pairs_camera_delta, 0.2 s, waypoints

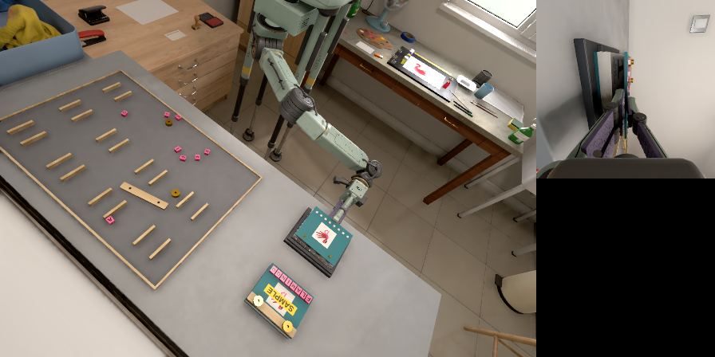R 224 131 868, -61 65 -45, 17 -44 -88, 3. Base. Camera 1554, 26 -54 -80

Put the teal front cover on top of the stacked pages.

position x=+2 y=-2 z=+0 rotation rx=-0.4 ry=+0.1 rz=-0.2 grip=+15
